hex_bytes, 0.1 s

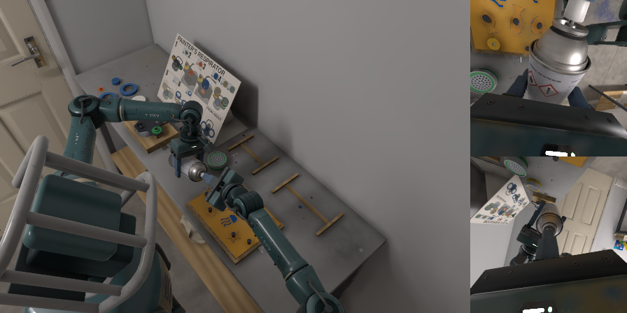R -85 839 623, -56 41 72, -56 46 -69, 0. L -155 900 699, -12 96 -27, -81 -25 -52, 66. Base. Camera 1049, 0 77 64, 100 0 0

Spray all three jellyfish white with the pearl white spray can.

7FF7FF81B800800800FFF8117FC7FB8008008007D7800800800
